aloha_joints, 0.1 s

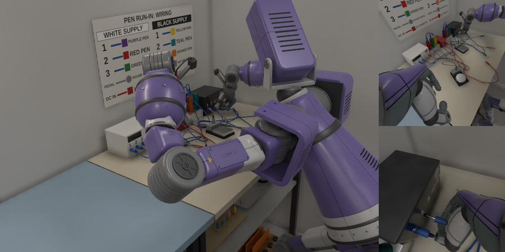R joints 125 63 -93 84 71 -74 127, 631 -402 824, 41 40 -82, -1 -90 -44, 2, tips 18 34 106, 18 57 108, 7 46 62, -11 44 56. L joints 141 81 -62 122 128 -95 30, 328 232 1052, -39 -19 -90, -82 52 25, 15, tips 17 -26 107, 17 -68 108, 6 -44 74, -10 -40 66. Torso joints 277. Base. Camera -254 974 1456, 56 -73 -40, -80 -60 -5
[2.453, 1.420, -1.080, 2.133, 2.228, -1.660, 0.529, 0.16, 0.017, -0.026, 0.107, 0.017, -0.068, 0.108, 0.006, -0.044, 0.074, -0.010, -0.040, 0.066, 2.189, 1.099, -1.630, 1.461, 1.232, -1.287, 2.222, 0.02, 0.018, 0.034, 0.106, 0.018, 0.057, 0.108, 0.007, 0.046, 0.062, -0.011, 0.044, 0.056, 0.277, 0.000, 0.000, 0.000]

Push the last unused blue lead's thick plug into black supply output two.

[2.453, 1.420, -1.080, 2.133, 2.228, -1.660, 0.529, 0.16, 0.017, -0.025, 0.107, 0.017, -0.068, 0.108, 0.006, -0.044, 0.074, -0.010, -0.040, 0.066, 2.187, 1.090, -1.628, 1.445, 1.233, -1.284, 2.217, 0.00, 0.019, 0.043, 0.102, 0.021, 0.048, 0.103, 0.007, 0.046, 0.062, -0.011, 0.044, 0.056, 0.277, 0.000, 0.000, 0.000]
